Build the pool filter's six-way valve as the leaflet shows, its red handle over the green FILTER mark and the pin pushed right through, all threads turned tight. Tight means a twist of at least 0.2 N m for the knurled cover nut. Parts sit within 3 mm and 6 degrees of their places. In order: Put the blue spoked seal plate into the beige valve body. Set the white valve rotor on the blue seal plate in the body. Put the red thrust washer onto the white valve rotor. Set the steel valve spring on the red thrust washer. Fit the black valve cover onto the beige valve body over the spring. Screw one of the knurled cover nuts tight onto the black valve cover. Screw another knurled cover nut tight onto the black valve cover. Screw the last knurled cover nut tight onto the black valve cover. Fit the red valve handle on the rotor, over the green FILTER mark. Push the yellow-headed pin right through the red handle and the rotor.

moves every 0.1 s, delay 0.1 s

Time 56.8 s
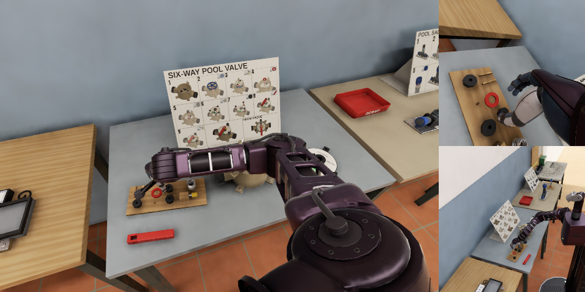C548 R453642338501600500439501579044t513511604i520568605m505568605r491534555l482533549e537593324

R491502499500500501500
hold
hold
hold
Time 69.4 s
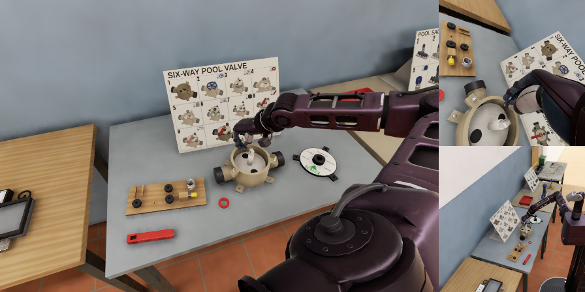C548 R518622358500600500421500561000t513535604i520545606m505545605r491534555l482533550e587554309

Rt499482503i500519503m499490488
Rt499471502i497535501m499489471
Rt500460498i494537498m500495463
Rt501469496i495526496
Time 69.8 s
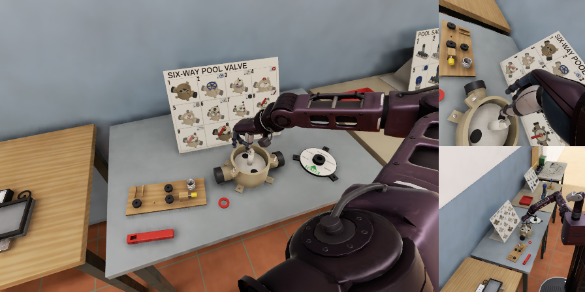C548 R518622358500600500421500561014t512521607i521561609m504534593r491534555l482533550e587554309

Rt500480496i495515496m501505485
Rt500491498i496506498
hold
R499500498t500505500i498496501m500501499
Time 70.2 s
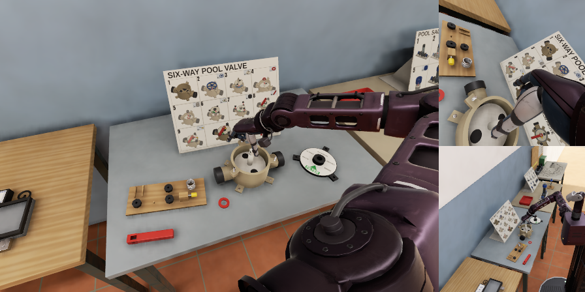C548 R518622358500600500421500561060t512490603i513589604m505536563r491534555l482533550e587554309

R496504492500502500500t501511498i500489497
R492509484500503500500t500515493
R488513477500504500500t500514487i500487487
R486515474500505500500t500510492i500492493
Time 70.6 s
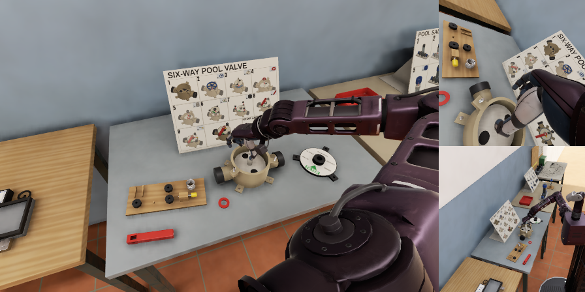C548 R516625354500600500423500564041t513503600i513577602m505537563r491534555l482533550e587554309

R486516474500506500500t500504500i501494498m500500499r500500499
R487516474500506500500t500502497i501498496m501500500r500499500
R487516474500505500500t500501500i501497499m500500499
R487517474500505500500t500498497i500500495m500500501r500500501
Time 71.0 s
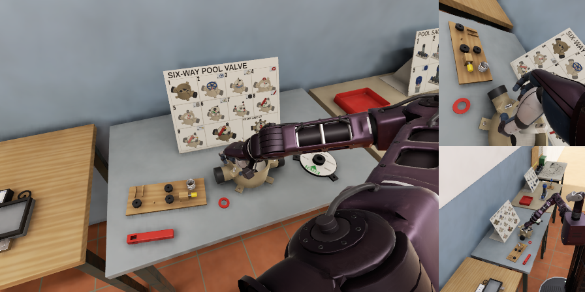C548 R510632343500600500428500570030t513510594i513569595m505537562r492534555l482533550e586558311

R487519476500505500500t499500499i499500499m500499500
R488521478500505500500t500504499i500496498m500500499r500501499l500500499
R491518483500504500500t500501498i500501500m500500499r501500500l500499500
R493514487500503500500t500503499i500497499r500500499l500500499
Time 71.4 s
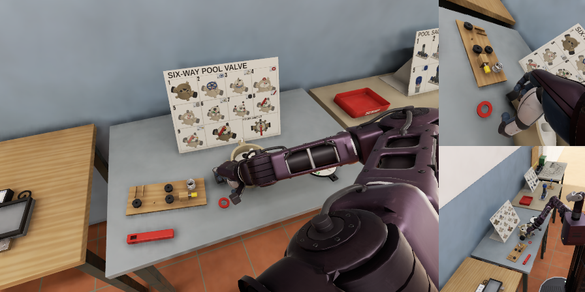C548 R505640333500600500434500575028t513511592i513567592m505537562r492534555l482533549e582566313

R496508492t500498498i500502499m500500501r500500501l500500501
hold
hold
Rt500499500
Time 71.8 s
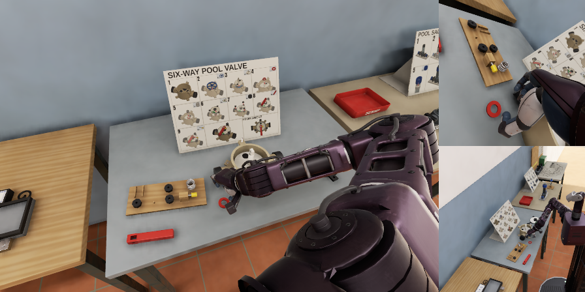C548 R504643330500600500435500576030t513510591i513568591m505537562r492534556l482533550e581570313

R499501500
R500509500
R500519499
R500523500
R500524500
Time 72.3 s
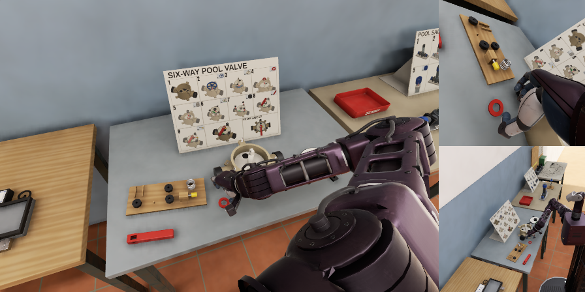C548 R504648330500600500435500576030t513510591i513568591m505537562r492534556l482533550e580573314

R499520499
R499515499
R500512499
R500512499
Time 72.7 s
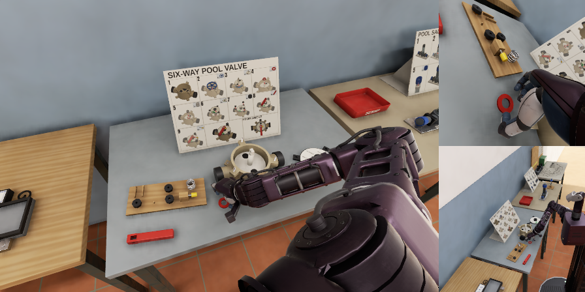C548 R504656330500600500435500576030t513510591i513568591m505537562r492534556l482533550e578578313

R499507499
hold
hold
hold
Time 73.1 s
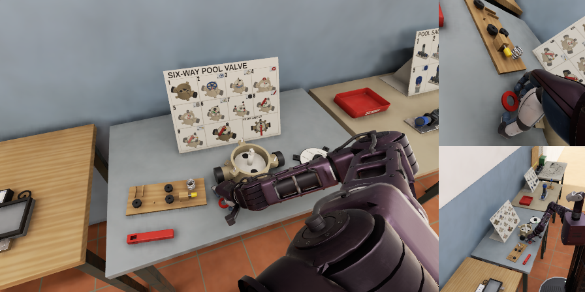C548 R504660330500600500435500576030t513510591i513568591m505537562r492534556l482533550e577580313

R499500500
hold
R499501500
R500501499
R500501499
hold
Rt500505500i500495500
hold
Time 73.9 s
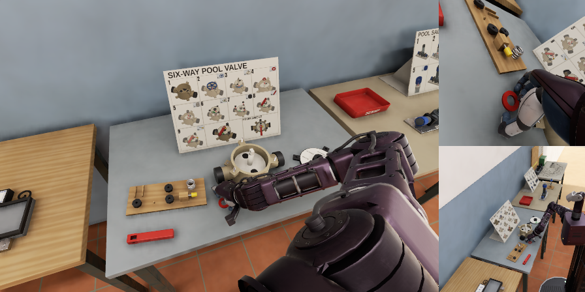C548 R504660330500600500435500576030t513510591i513568591m505537562r492534556l482533550e577580313

Ri500495500
Rt501504500i501495500
Ri501495500
Ri501495500
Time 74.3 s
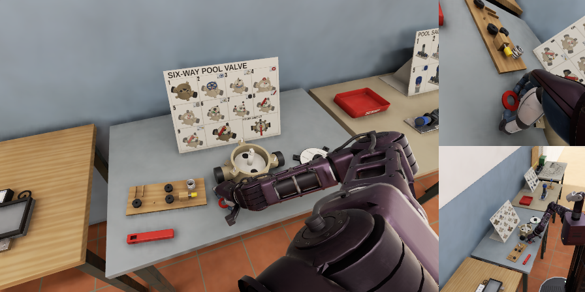C548 R504660330500600500435500576022t513515591i514563591m505537562r492534556l482533550e577580313

R499501499i500500501
Rt500500499i500499500m500500499r500500499l500500499
Rt500502499i500497499m500500497r500500497l500500498
Rl501500498
Rt500504499i501495499m500500497l501500498
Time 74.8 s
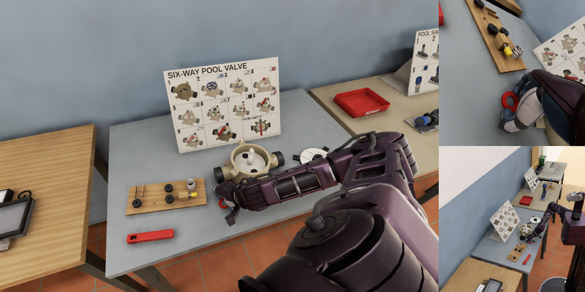C548 R504660330500600500435500576020t514516590i514560591m505537561r492534555l482533549e577580313

Rm500500497r500500498l501500498
Rr500500498
Rm500500497r500500498l500500498
Rr500500498l500500498
hold
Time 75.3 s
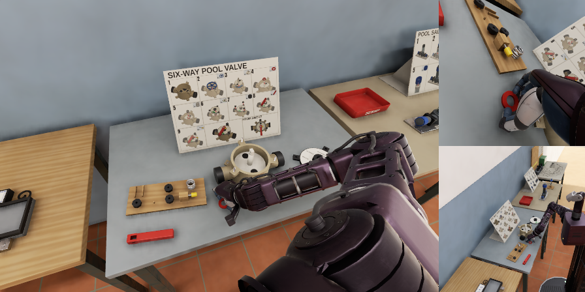C548 R504660330500600500435500576019t514517590i514560591m505537557r492534551l482533546e577580313

Rm500501498r500501498l500501498
R499500500
R499498500
R499495500
R499492500
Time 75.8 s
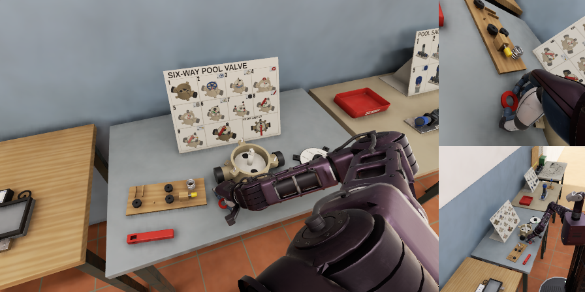C548 R504659330500600500435500576019t514517590i514560592m505538554r492535549l482534544e577580313

R500490499
R500490499
R499493500
R499497500
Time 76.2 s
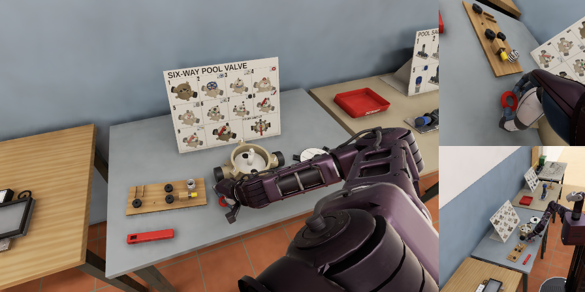C548 R504656330500600500435500576019t514517590i514560592m505538554r492535549l482534544e578578313

hold
hold
R495492500
R490484500
R486481501
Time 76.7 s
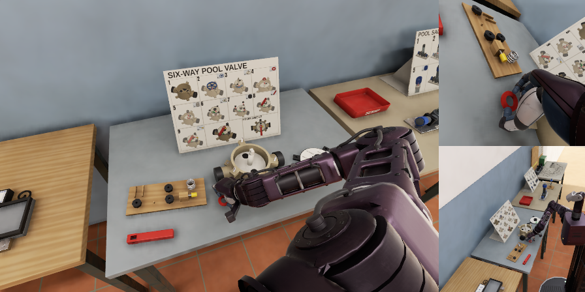C548 R503654330500600500435500576019t514517590i514560592m505538554r492535549l482534544e578577313

R482482502500502499500
R474488502500505500500
R467494502500507500500
R463498503500509500500
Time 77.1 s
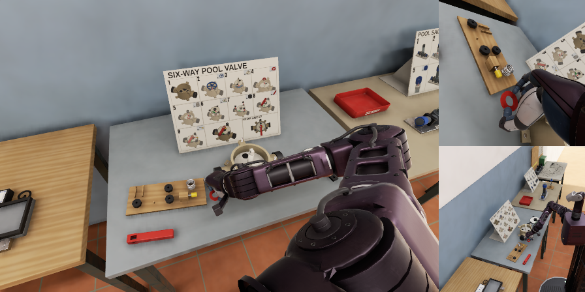C548 R496647331500600500438500578019t514518590i514560592m505538554r492535549l482534544e574579316

R463499503500509500500
R464499502501508500500
R468500502501508500500
R477504501500506500500e475512504
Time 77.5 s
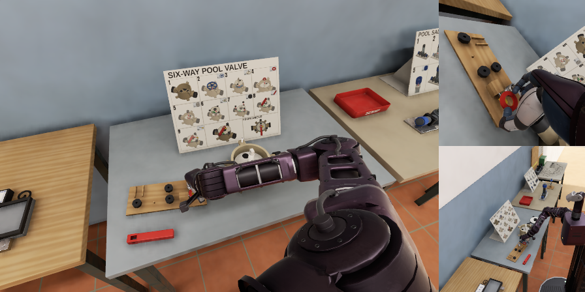C548 R480646333500600500449500586019t514518590i514560592m505538554r492535549l482534544e559591319

R486507500500503500500
R494508500
R499508500
R500505499
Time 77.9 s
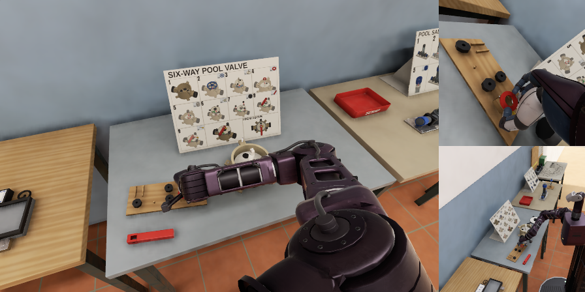C548 R473649333500600500454500589019t514518590i514560592m505538554r492535549l482534544e552595320

hold
hold
Rt499501500r500501499
Rt500501500i500498500r500500499
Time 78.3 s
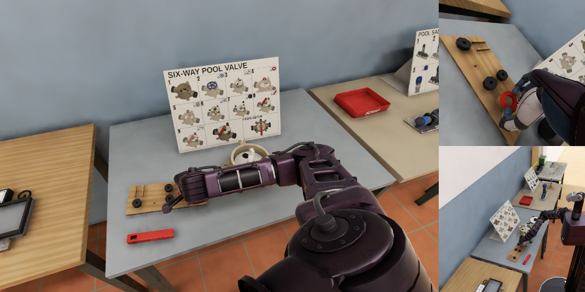C548 R473650334500600500454500589019t514518590i514560592m505538554r492535549l482534544e552595319

Rt500499500i500501500r500499500
Rt500496500i500504500r500499501
Rt499494500i499506500
Ri499507500m500499504r500500503l500500501
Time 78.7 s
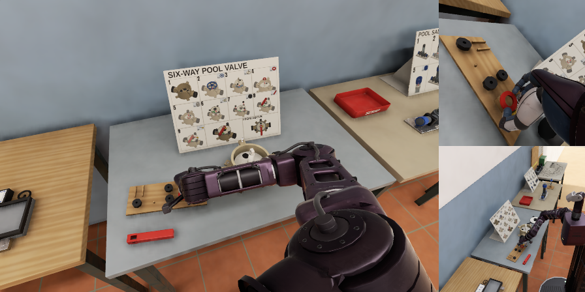C548 R473650333500600500454500589020t514516591i514561592m505538554r492534549l482534544e552595319

Rm500500505r500500503l500498502
R499500499m500500505r500499503l500499504
Rt500497501i499504501m500500504r500499503
R499497499t500497501m500499503
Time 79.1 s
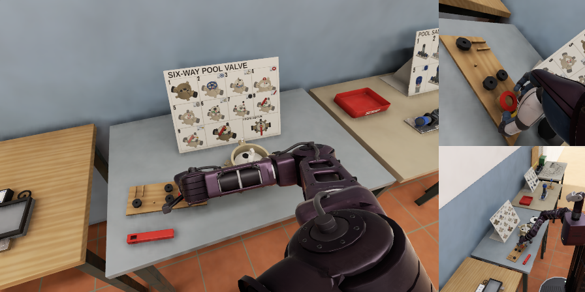C548 R473650333500600500454500589028t513511591i513567592m505537559r492534552l482533546e552595319

R500493499t500497501l500500501
R500487499m500500502r500500501l500500501
R499482500m500500501r500500501l500500501
R499482500l500500501
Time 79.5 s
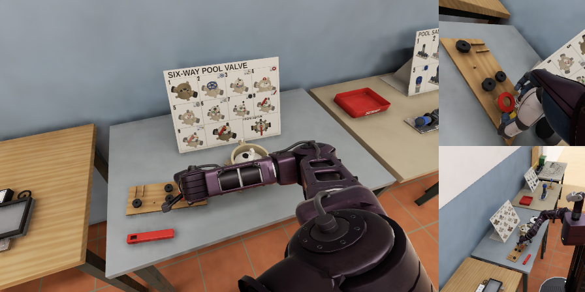C548 R473647333500600500454500589033t513508592i513571593m505536562r492533554l482533548e552594320

R500486499r500501501l500500501
R500492499
hold
R499499499
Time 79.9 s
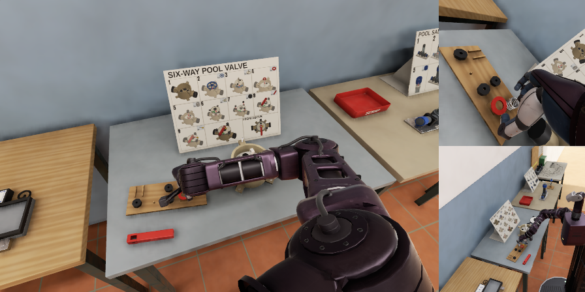C548 R473641333500600500454500589033t513508592i513571593m505537562r492534555l482533549e552592321

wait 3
Rt500500501i500501502m500500501
Rt501497506i501505507m500501510
Rt503491510i503512511m499512529
Rt502485510i504515509m499531539
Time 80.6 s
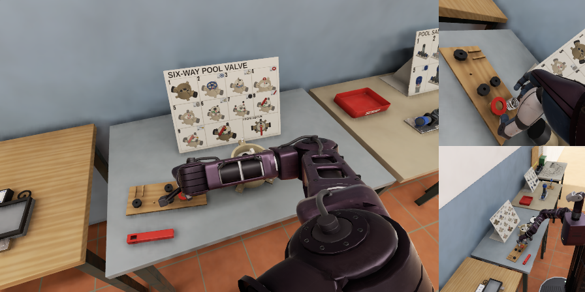C548 R473641333500600500454500589036t513507595i513574597m505536568r492534555l482533550e552592321

Rt501485506i506512505m500549532
Rt498490502i505505501m501539515
Ri504502500m501524502
Rm501511500
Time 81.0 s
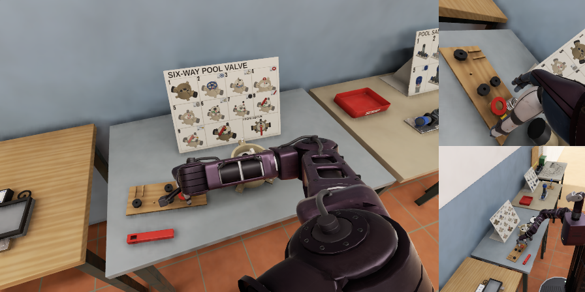C548 R473641333500600500454500589081t514490603i519589604m505582606r492534555l482533550e552592321

hold
Rt499511501i500485501m500487500
R500501499m500489500
R499503499t500514500i500487500m500490499
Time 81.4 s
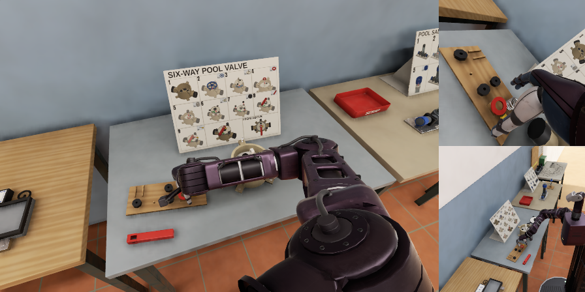C548 R473641333500600500454500589074t513495604i520581606m505582606r492534555l482533550e552592321

R499505499t500511500i500489500m500488500
R499505499t500511500i500495500
R499506499t500507500i500494500m500495500
R499506499t500502500i500499500m500500499
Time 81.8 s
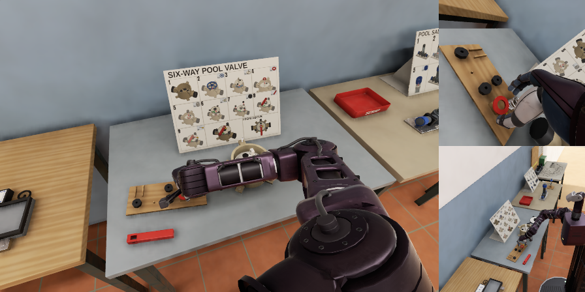C548 R473643333500600500454500589047t513509605i520569605m505568606r492534555l482533550e552593321

R499506499t500506500i500496500m500498500r499500499
R499506498t500499500i500499500m500499500r499500500
R499506498500501499500t500504500i500497500m500497500
R499505499t500499500i500501500m500499500r500500501
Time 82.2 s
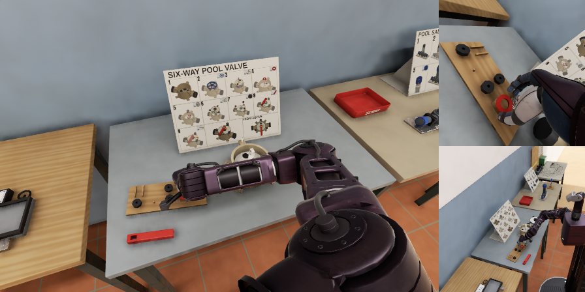C548 R473646333500600500454500589042t513512605i520566605m505568605r491534555l482533550e552595320

R499504499500500500500
R500503499i500501500
R500502499
R499501499
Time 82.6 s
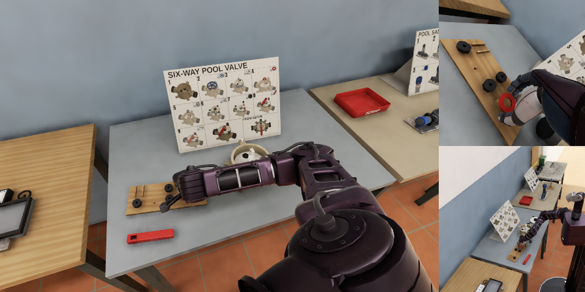C548 R473648333500600500454500589042t513512605i520567605m505567605r491534556l482533550e551595320

R499501499
hold
hold
Rt500503500i500498500m500499500
Rt500508499i500496500m500496499r500500498l501500499
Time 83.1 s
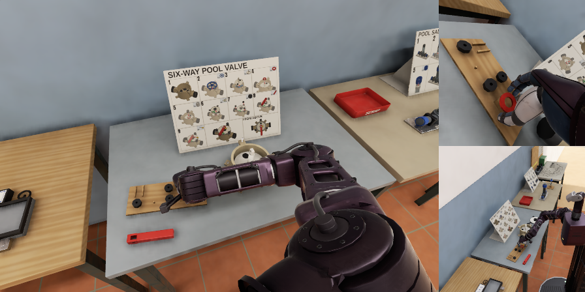C548 R473649333500600500454500589042t513512605i520567605m505567605r491534556l482533550e551596319

Rt500502500i500499500m500499500r500500499l501500500
Rt500506499i500497499m500497499
Rt500501500i500499500m500500501r500500501l500500501
Rt500506500i500496500m500498500r500500499l500500499
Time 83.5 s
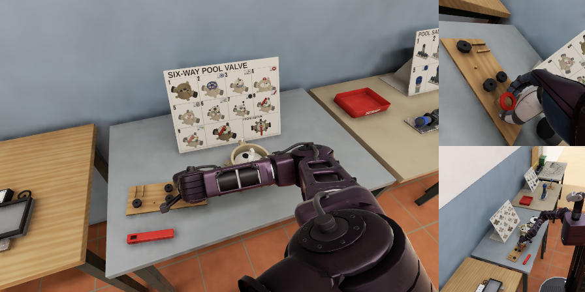C548 R473649333500600500454500589034t513517604i520564605m505564605r492534555l482533549e551596319

Rt500500501i500500501m500500501r500500501l500500501
Rt500504499i499498499m500498499r500500499l500500499
Rt501506498i499497499m500497499r500500497l500500498
Rt501504499i500498499m500498499r500500497
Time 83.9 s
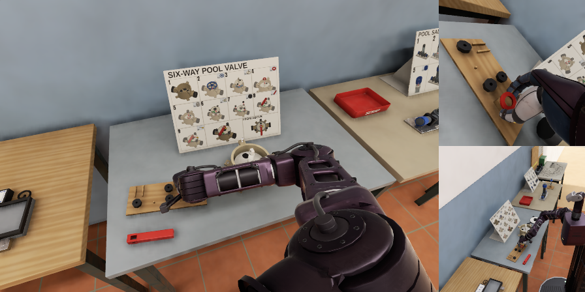C548 R473649333500600500454500589032t513519604i520563605m505563605r492534555l482533549e551596319

Rt501507499i500496500m500497500
Rr500500498l501501498
Rt500509498i499494499m500496499r500500498
Ri499493499m500495499r500500498l501501498
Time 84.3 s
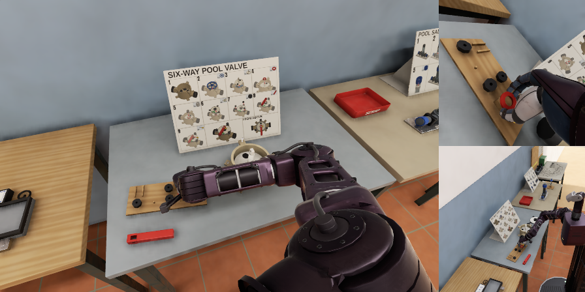C548 R473649333500600500454500589031t513520604i520563605m505563605r492534552l482533547e551596319

Rt500509498r500500498l500500498
Rr500500498l500500498
Rr500501498
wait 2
R501490500
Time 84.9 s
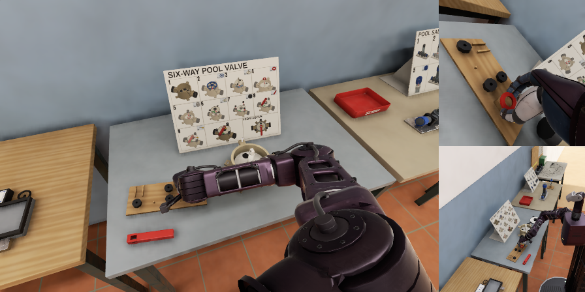C548 R473649333500600500454500589030t512519604i520562605m505562605r492534548l482534544e551596319

R504480501500499500500r500501499l500501499
R514474506500497500500e518477507
R526471513500495500500
R536474518500493500500
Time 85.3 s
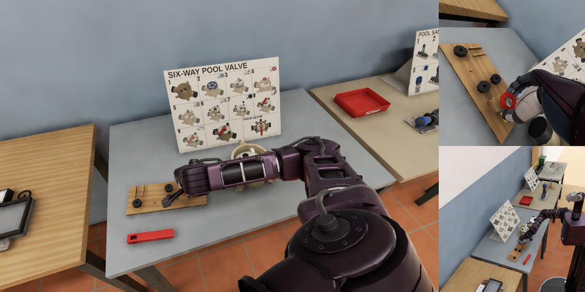C548 R476642334500600500452500588030t512519604i520562605m505562605r492535548l482535543e555591321

R541478520500492500500
R542480520500492500500
R541480520500492500500
R542481521500492500500
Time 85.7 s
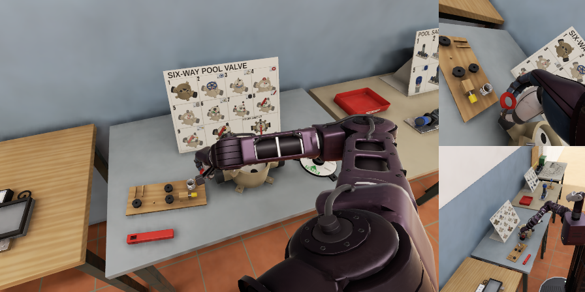C548 R493632343500600500443500582030t512519604i520562605m505562605r492535547l482535543e573574319

R542483522500492500500
R543485522499492499500
R543487521500492499500
R539489519500493500500
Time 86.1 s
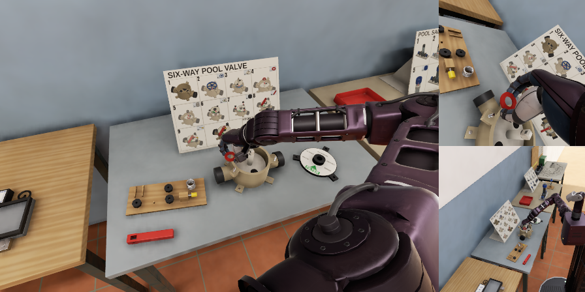C548 R512624352501600500433501574030t512519604i520562605m505562605r492535547l482535543e585557311

R532492516500494500500
R520500511500496500500
R510508505500498500500
R503508501
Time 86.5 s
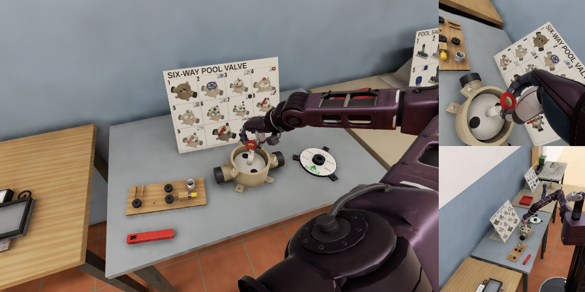C548 R525621359500600500427500568030t512519604i520562605m505562605r492535547l482535543e590549306

hold
R499500499
hold
R499501499
R499505499
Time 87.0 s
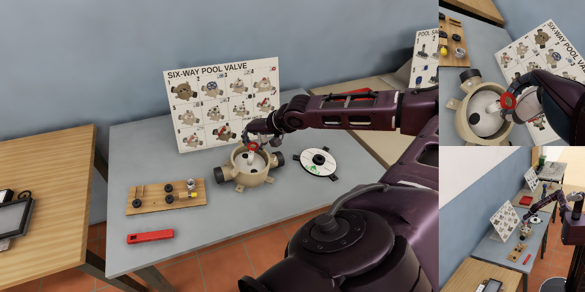C548 R527623360500600500426500568030t512519604i520562605m505562605r492535547l482535543e590550306

R498510499
R498513499
R499514499
R499514499
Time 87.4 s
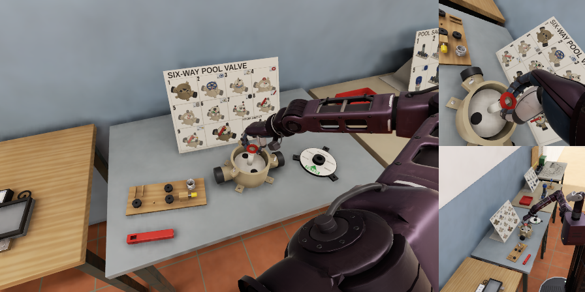C548 R527627360500600500426500568030t512519604i520562605m505562605r492535547l482535543e589551307

R499515499
R499517499
R499520499
R499521499
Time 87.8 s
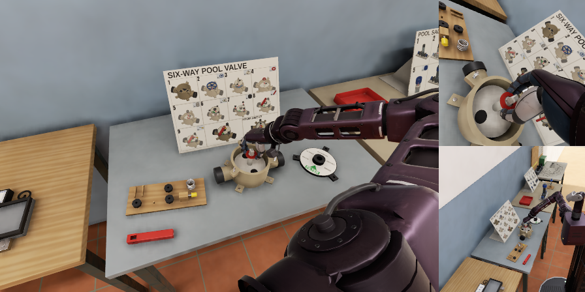C548 R527634360500600500426500568030t512519604i520562605m505562605r492535547l482535543e588555309

R499520499
R499515499
R499509499
R500504499
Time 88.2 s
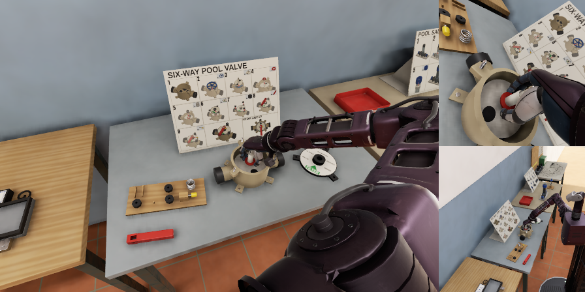C548 R527642360500600500426500568030t512519604i520562605m505562605r492535547l482535543e586559310

hold
hold
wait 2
Rt501507499i500496500m500497500
R499499499t500502500i500499500m500499500
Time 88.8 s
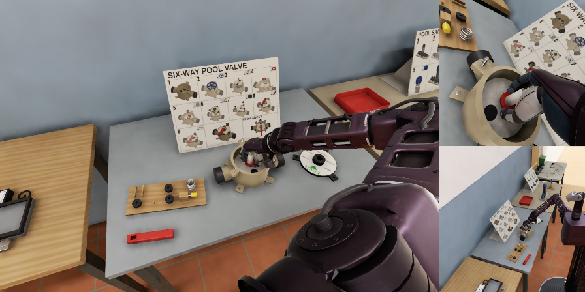C548 R527644360500600500426500568030t512520604i520562605m505562605r492535547l482535543e586560311

Rt500499500i500501500m500501500
Rt500497500i500503500m500503500
R499499499t500496500i500504500m500504500
hold
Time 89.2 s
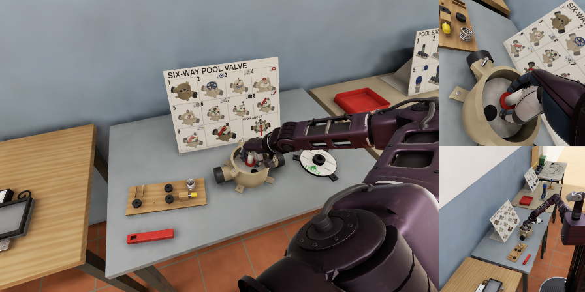C548 R527643360500600500426500568032t512518604i520563605m505563605r492535547l482535543e586560311

Rt500496500i500501500r500499502l500499502
Rr500499504l500498504
R499494499r500499503l500499503
R499484499r500499505
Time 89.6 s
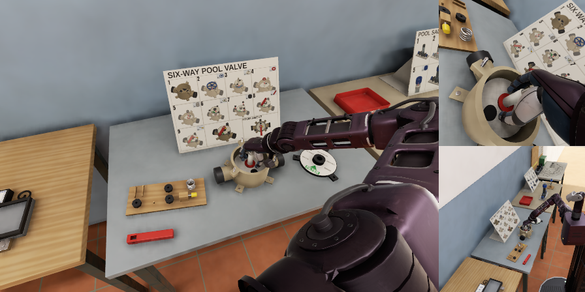C548 R527643360500600500426500568040t512514604i520566605m505566606r492535548l482534544e586560311

R499471499t500499500i500501500l500500501
R499459499r500500504l500500501
R491458497500497500500i499500500r500500502
R479468492500493500500i500499500l500500501
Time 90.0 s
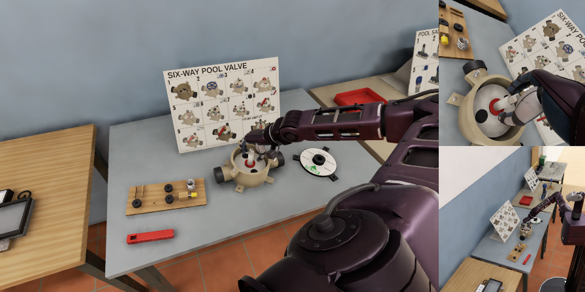C548 R527632360500600500426500568041t512513604i520567605m505566606r492534554l482533547e588553308

R466483489500490500500l500500501
R456499486500487500500l501499503
R451510485500486500500
R450515484500485500500
